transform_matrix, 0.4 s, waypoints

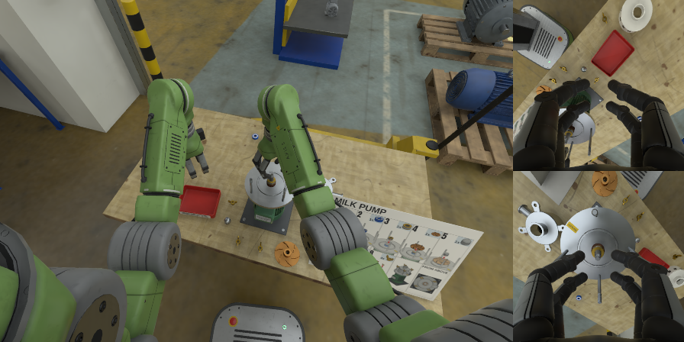R 538 -1 1038, -2 -1 -100, -54 84 0, 36, tips 18 -26 147, 18 26 147, -18 26 147, -18 -25 146. L 504 230 1065, 0 0 -100, 83 56 0, 24, tips 18 20 146, 18 -20 147, -18 -20 147, -18 20 147. Base. Head 6 56. Camera 107 9 1658, 56 5 -83, 10 -100 0
right matrix: -0.840 -0.542 -0.017 0.538 -0.542 0.841 -0.009 -0.001 0.019 0.002 -1.000 1.038; gripper: 0.036; thumb: 0.018 -0.026 0.147; index: 0.018 0.026 0.147; middle: -0.018 0.026 0.147; ring: -0.018 -0.025 0.146
left matrix: -0.559 0.829 0.002 0.504 0.829 0.559 -0.001 0.230 -0.002 0.001 -1.000 1.065; gripper: 0.024; thumb: 0.018 0.020 0.146; index: 0.018 -0.020 0.147; middle: -0.018 -0.020 0.147; ring: -0.018 0.020 0.147
base: 0.000 0.000 0.000
head: 0.097 0.975

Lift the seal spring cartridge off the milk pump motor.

right matrix: -0.832 -0.555 0.000 0.540 -0.555 0.832 0.000 0.000 0.000 0.000 -1.000 0.980; index: 0.018 0.025 0.146
left matrix: -0.559 0.829 0.001 0.502 0.829 0.559 -0.001 0.230 -0.002 0.000 -1.000 1.065; gripper: 0.025; middle: -0.018 -0.021 0.146
